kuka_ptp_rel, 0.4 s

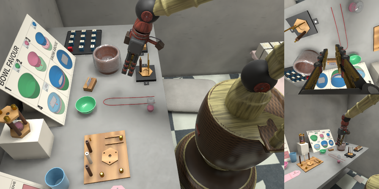R joints 13 -27 55 88 0 49 4, 524 -111 152, 27 -7 -96, 27 96 1, 24. Torso joints 36. Camera 520 569 801, -5 -64 -77, -100 8 0

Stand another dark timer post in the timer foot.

PTP_REL {A1 -10.01, A2 2.69, A3 -0.15, A4 -2.06, A5 -0.90, A6 -3.74, A7 0.56}
